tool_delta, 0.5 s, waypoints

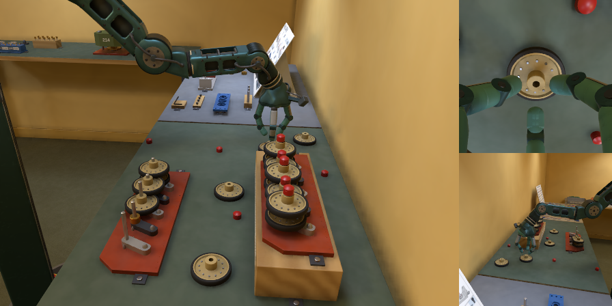R 138 441 996, 0 100 0, -92 0 -40, 33, tips 0 -24 152, 22 12 152, -21 12 153. Base. Camera 500, 1 46 89, 100 -2 0

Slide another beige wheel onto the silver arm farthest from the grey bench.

R500501523500500500499t500501500i500500500m502499500
